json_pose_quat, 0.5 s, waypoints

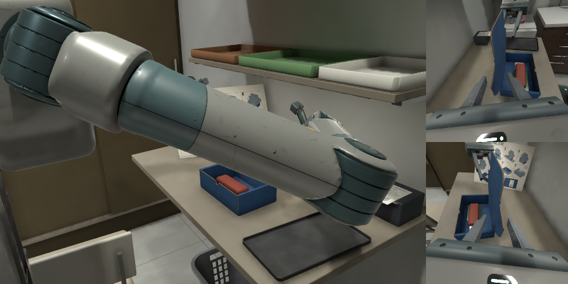R 654 -6 168, 17 80 -58, 98 -21 -1, 60. L 643 257 169, 25 -78 -58, -95 -31 1, 60. Base. Camera 41 -753 581, 43 83 -35, 88 -48 -5
{"right": {"position": [0.654, -0.006, 0.168], "rotation": [0.293, -0.693, -0.555, -0.356], "gripper": 0.060}, "left": {"position": [0.643, 0.257, 0.169], "rotation": [0.274, 0.719, -0.521, 0.370], "gripper": 0.060}, "base": [0.000, 0.000, 0.000]}

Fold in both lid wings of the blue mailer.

{"right": {"rotation": [0.289, -0.693, -0.556, -0.357], "gripper": 0.057}, "left": {"rotation": [0.269, 0.720, -0.519, 0.372], "gripper": 0.057}}
